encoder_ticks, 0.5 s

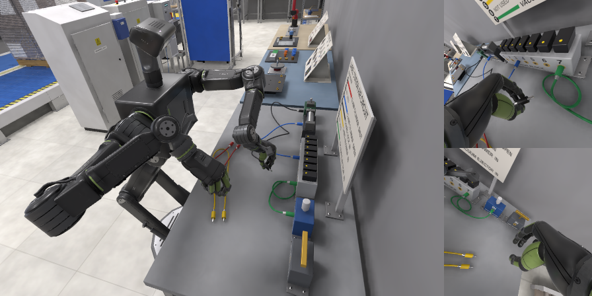R joints 142 87 -113 140 -97 86 -124, 348 -311 246, 0 0 -100, 100 -7 0, 24, tips 16 27 124, 24 66 125, 6 66 125, -10 40 66, -21 39 59. L joints 97 2 -107 93 -105 103 -35, 452 3 82, 0 0 -100, -57 -82 0, 9, tips 14 -34 124, 25 -58 126, 6 -58 125, -10 -42 56, -22 -42 51. Torso joints 421. Base. Camera 542 -733 749, -28 74 -61, 95 30 -8
3667,3035,758,3635,941,3029,641,24,16,27,124,24,66,125,6,66,125,-10,40,66,-21,39,59,3153,2066,829,3106,859,3222,1652,9,14,-34,124,25,-58,126,6,-58,125,-10,-42,56,-22,-42,51,421,0,0,2048

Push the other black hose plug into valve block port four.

3665,3037,757,3636,939,3028,640,24,15,27,124,24,66,125,7,67,125,-10,40,66,-21,39,59,3156,2090,761,2944,1009,3230,1797,0,17,-50,119,22,-48,122,6,-51,122,-10,-43,56,-21,-41,52,421,0,0,2048
